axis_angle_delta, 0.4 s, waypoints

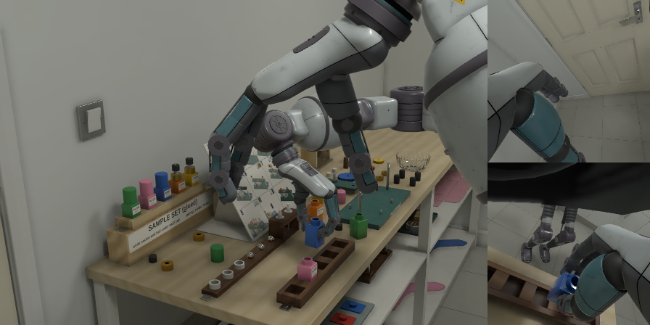R 616 -338 132, 1 0 -100, -81 58 -1, 30, tips 21 33 153, 34 83 155, 9 83 155. L 698 398 518, 0 0 -100, -100 0 0, 119, tips 21 14 152, 30 -130 154, 6 -130 154. Base. Camera 731 994 733, 4 -95 -31, -100 -3 -3

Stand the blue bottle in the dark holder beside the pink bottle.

right position: -1.1 -0.7 -4.7; rotation: -0.10 0.12 0.99 6.6; gripper: 1.5; thumb: 0.3 3.5 -1.2; index: -0.2 -1.9 -0.5; middle: -0.1 -1.7 -0.6
left position: 0.0 0.0 0.0; rotation: 0.83 -0.55 0.00 0.1
base: 0.0 0.0 0.0
